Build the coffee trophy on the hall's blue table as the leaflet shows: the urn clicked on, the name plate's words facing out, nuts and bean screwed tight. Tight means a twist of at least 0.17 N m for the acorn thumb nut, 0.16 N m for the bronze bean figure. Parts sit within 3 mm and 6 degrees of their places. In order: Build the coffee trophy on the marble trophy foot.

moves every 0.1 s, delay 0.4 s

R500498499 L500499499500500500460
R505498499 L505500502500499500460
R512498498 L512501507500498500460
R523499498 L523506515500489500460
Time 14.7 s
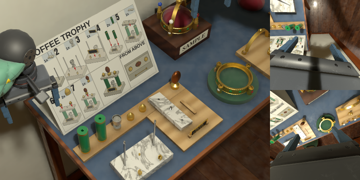C550 R562707503500600500590500544110e669672437 L440707407500600500410500456110e385670294

R533499499 L533512524500478500479e514489536
R541499500 L540517529500468500500e520484543
R544499499 L542519530500463500500e523484545
R545498498 L543520530501460500500e525485546
R543498498 L542521531501459500500e527486547
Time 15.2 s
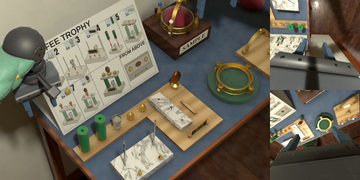C550 R570707503500600500590500544110e676674435 L449710413500600500418500442050e389667303

R538498498 L540523530501459500500e528488547
R531498498 L539527529501460500500e529491546
R522498498 L536532526501460500500e529495544
R514498498 L532537524501460500500e528498542
R507497498 L528543520501459500500e527500540
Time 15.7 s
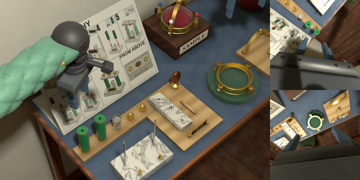C550 R590707503500600500590500544110e688679429 L468720428500600499468499405050e399659319

L523546516501460500500e524503537
L516546511501466499500e519508532
L510543507501475499500
L504534502501486500500
L502523500501494500500
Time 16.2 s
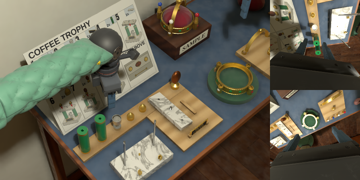C550 R599707503500600500590500544110e695682426 L486740441499600499538500408050e413655339

L501511499
L500504499500500500500
hold
hold
hold
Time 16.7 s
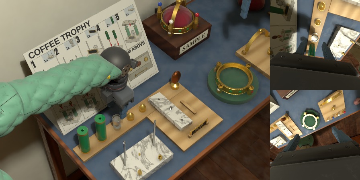C550 R599707503500600500590500544110e695682426 L490758444500600500565500424050e418658348

hold
hold
hold
L500498498
R499497497 L499497497
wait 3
L499505498
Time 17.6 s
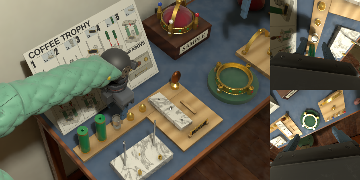C550 R599707503500600500590500544110e695682426 L490759444500600500565500424050e418659349

L499511498
L498516498
L499517499e503511512
L499518499e503511512
R500497498 L500517499e503511512
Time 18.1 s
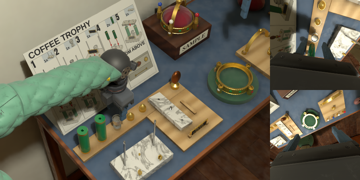C550 R599707503500600500590500544110e695682426 L489760444500600500565500424050e418659349

L500512499
L499508498
hold
hold
L500498499
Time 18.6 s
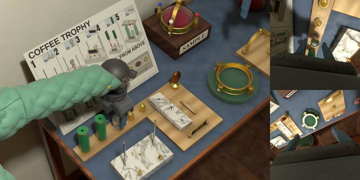C550 R599707503500600500590500544110e695682426 L489769444500600500565500424050e418662351

L500499499500500500460
L500499499500500500460
L500499499500500500460
L500498499501500500460
hold
hold
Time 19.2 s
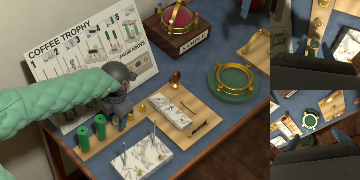C550 R599707503500600500590500544110e695682426 L489771444500600500565500424050e418663352

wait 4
L499491499
L500483498
L502480495
L506483489
L513486477499501500500e502492496
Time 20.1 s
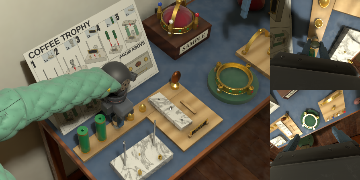C550 R599707503500600500590500544110e695682426 L489771444500600500565500424028e418663352

L521486465e503488493
L526487457500502500500e502487491
L527489455e503488492
L526493457e503490495
L521496464499501499500e504494498
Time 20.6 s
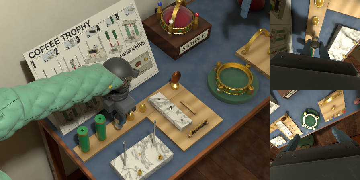C550 R599707503500600500590500544110e695682426 L492764439500600500565500424028e417659348

L515501475e503498502
L508504485e502503505
L503504493500500500500e501505507
hold
L500499498
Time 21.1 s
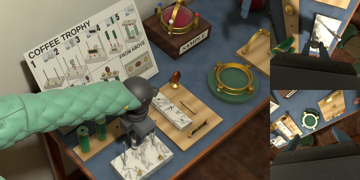C550 R599707503500600500590500544110e695682426 L506760417500600500563500422028e419650342

hold
hold
hold
hold
L499501499
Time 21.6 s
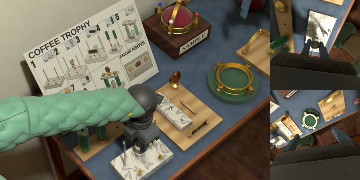C550 R599707503500600500590500544110e695682426 L507761415500600500563500422028e419650342

L499503499
L500503499
L500503499
L500503499
L499504499
L499504499
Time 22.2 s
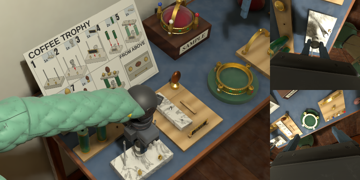C550 R599707503500600500590500544110e695682426 L507762415500600500563500422028e419651343

L500504499
L500503499
L500504498
L499505498
L499507498
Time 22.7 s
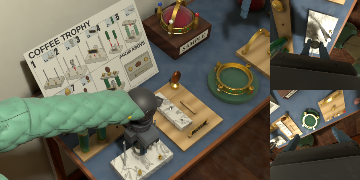C550 R599707503500600500590500544110e695682426 L507765415500600500563500422028e419652344

hold
hold
L500499499
hold
hold
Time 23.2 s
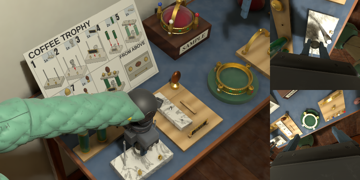C550 R599707502500600500590500544110e695682426 L507766415500600500563500422029e419653344

hold
hold
hold
L500498498
L500497498
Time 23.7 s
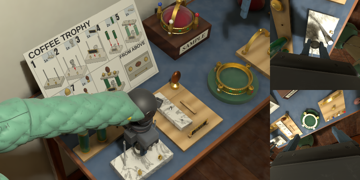C550 R599707503500600500590500544110e695682426 L507766415500600500563500422028e419653344

hold
hold
L500497498500500500521
hold
hold
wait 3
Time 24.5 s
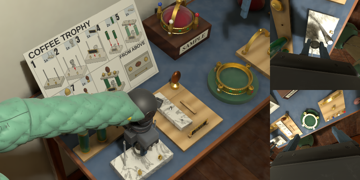C550 R599707503500600500590500544110e695682426 L507766415500600500563500422041e419653344

hold
L500490499
L500479499
L501465500
L503454500500500500472e503486489
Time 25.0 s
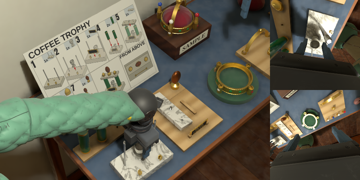C550 R599707503500600500590500544110e695682426 L507765415500600500563500422049e419652344

L508448503e508483492
L515450507500499500500e513484500
L524460513e520488512
L532472517e527492523
L540489521e534497534
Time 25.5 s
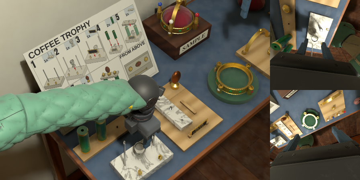C550 R599707503500600500590500544110e695682426 L508750415500600500563500422035e419648339

L544502524500499500500e538502541
L546513524e540508545
L545519523e539512544
L541524521501499500500e538515542
L540529521e538519542
